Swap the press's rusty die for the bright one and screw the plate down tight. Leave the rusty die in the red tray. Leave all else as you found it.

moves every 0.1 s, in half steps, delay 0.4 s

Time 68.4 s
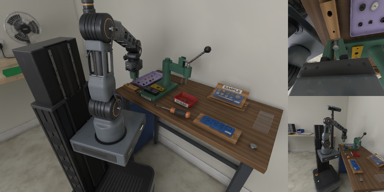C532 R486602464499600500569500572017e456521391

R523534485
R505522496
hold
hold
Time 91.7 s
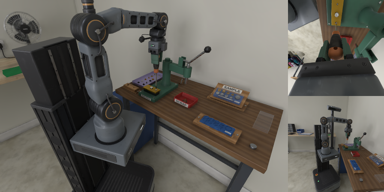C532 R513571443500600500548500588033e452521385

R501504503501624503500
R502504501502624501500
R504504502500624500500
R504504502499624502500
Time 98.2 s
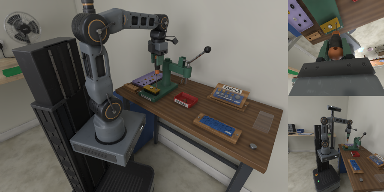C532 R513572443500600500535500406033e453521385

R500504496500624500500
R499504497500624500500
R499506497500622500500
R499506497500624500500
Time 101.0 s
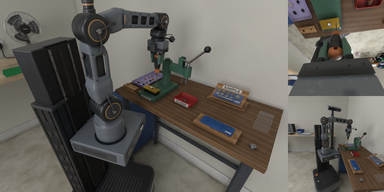C532 R513571444500600500587500451033e452521385

R497500496501382498500
R499500497500382500500
R499500497500390500500
R499498497500430500500
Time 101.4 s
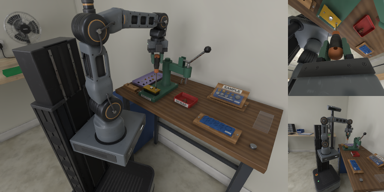C532 R512571444500600500595500532033e452521385

R498498499501472498500
hold
R500500500
hold
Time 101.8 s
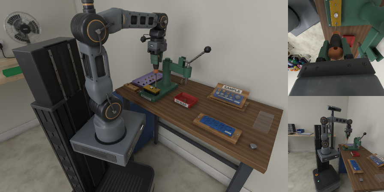C532 R512571443500600500550500586033e452521385

R500508500
R500514500500508500500
R502512501499548502500
R501506503499592502500
R503506504499618502500
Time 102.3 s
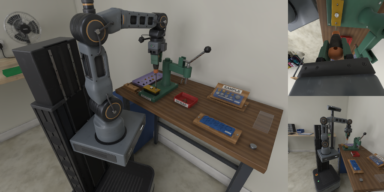C532 R512571443500600500548500588033e451521384

R501506503500622500500
R504506502502622501500
R504506502502622501500
R504506502502624501500
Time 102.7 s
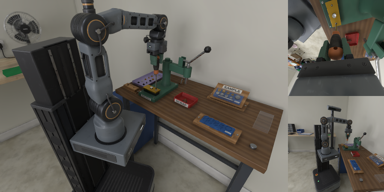C532 R512572443500600500581500559033e452521385

R504506502500624500500
R504506500502622501500
R504506500502624501500
R503506499502624501500
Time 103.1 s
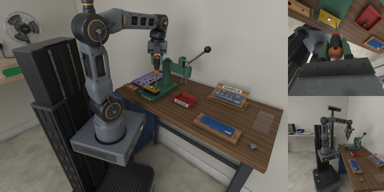C532 R513572444500600500597500476033e452521385

R503506499500624500500
R502506496502622501500
R502506496502624501500
R501506498500624500500
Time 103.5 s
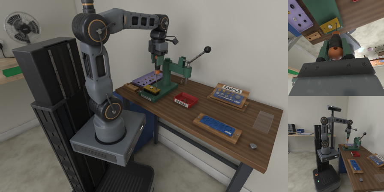C532 R514572443500600500534500406033e453521386

R501506498500624500500
R499506497500624500500
R499506497501624498500
R498506499500624500500
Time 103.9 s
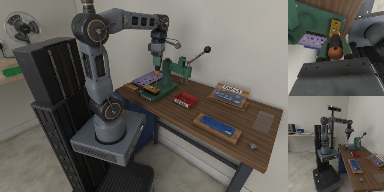C532 R514572443499600500460500408033e452521385

R498506499500624500500
R498506499500622500500
R497504501500614500500
R500500500500554500500
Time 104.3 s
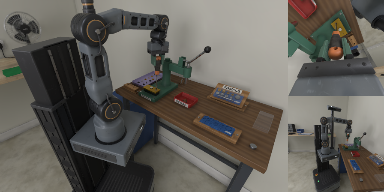C532 R513572442500600500401500484033e452521385

R500494500500488500500
R503490499501432498500
R503492499501400498500
R502496501500388500500
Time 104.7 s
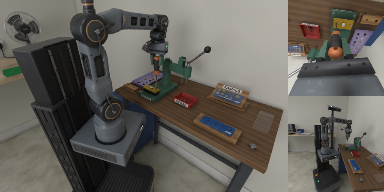C532 R513572442500600500413500550033e452521385

R504498502500382500500
R504498502500382500500
R502500501501382498500
R501500503501384498500
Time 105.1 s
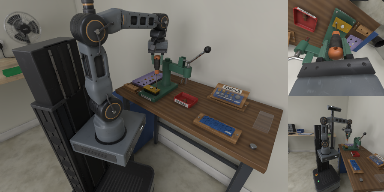C532 R513571442500600500400500490033e452521385

R501500503500384500500
R501500503500382500500
R501500503500384500500
R498500504500384500500
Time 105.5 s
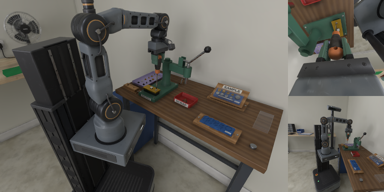C532 R514571443500600501441501419033e452521385

R498500504500382500500
R497500501501382498500
R497498501501382498500
R497498501501382498500
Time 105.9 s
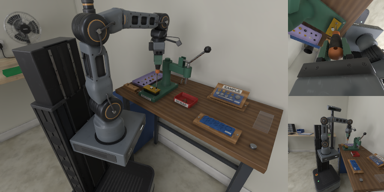C532 R514571443500600500510500401033e452521385

R497500501500384500500
R496500498500384500500
R496500498500380500500
R496498498501380498500
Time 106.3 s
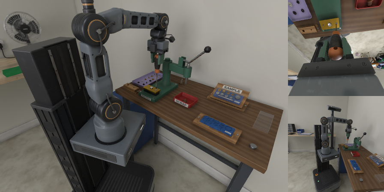C532 R513571444500600500582500442033e452521385

R498500499501382498500
R499500497501382498500
R499500497498392499500
R499498497500432500500
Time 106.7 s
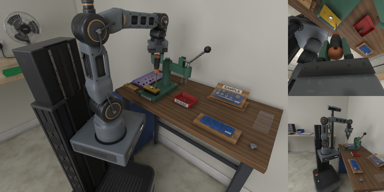C532 R513571444500600500595500532033e452521385

R498498499500472500500
hold
R500500500
hold
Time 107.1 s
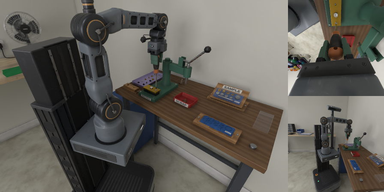C532 R512571443500600500550500586033e452521385

R500508500
R499514502500508500500
R499512502500548500500
R501506503500594500500
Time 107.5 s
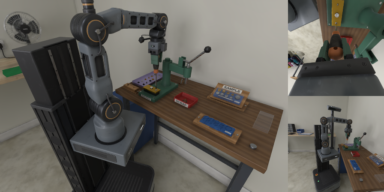C532 R512571443500600500548500588033e452521385

R503506504500618500500
R503506504501622503500
R504506502502622501500
R504506502502624501500
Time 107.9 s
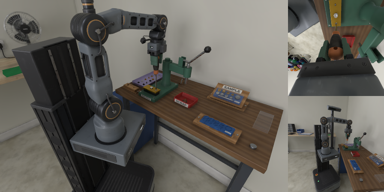C532 R512572443500600500574500567033e452521385

R505506503500622500500
R506506501502624501500
R505506498502624501500
R504506497501624498500
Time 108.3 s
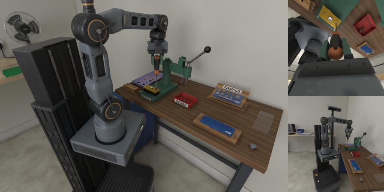C532 R513572444500600500599500488033e452521385

R503506499500626500500
R504506497500624500500
R502506496500624500500
R502506496501624498500
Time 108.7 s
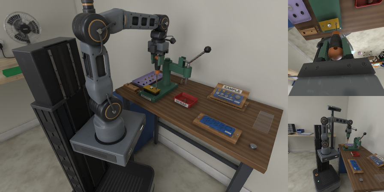C532 R514573443499600500563500422033e453521386

R500506496501622498500
R500506496501622498500
R499506497500622500500
R499506497500624500500
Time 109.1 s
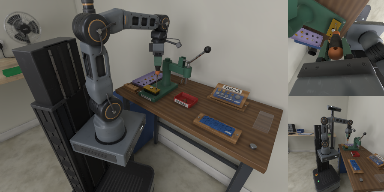C532 R514573443500600500469500405033e453521386

R498506499500624500500
R498506499500624500500
R497506501498622499500
R497504501500612500500
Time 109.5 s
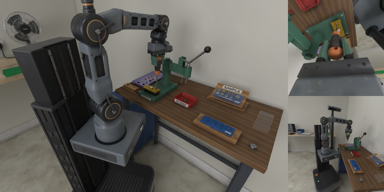C532 R514573442500600500408500462033e452521385

R498500499501556498500
R501494498501490498500
R503492499500430500500
R504492500500396500500
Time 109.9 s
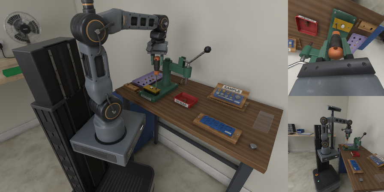C532 R513573442500600500410500544033e452521385

R504496500500382500500
R504496502501378498500
R504498502501378498500
R503500504500378500500
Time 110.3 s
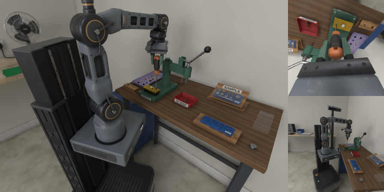C532 R513572442500600500400500510033e452521385

R503500504500378500500
R503500504500378500500
R501500503501378498500
R498500504500378500500
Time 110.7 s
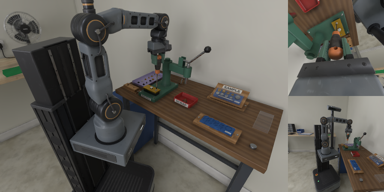C532 R514571442500600500429500430033e452521385

R498500504500378500500
R498500504500380500500
R496498503501378498500
R496498503501384498500
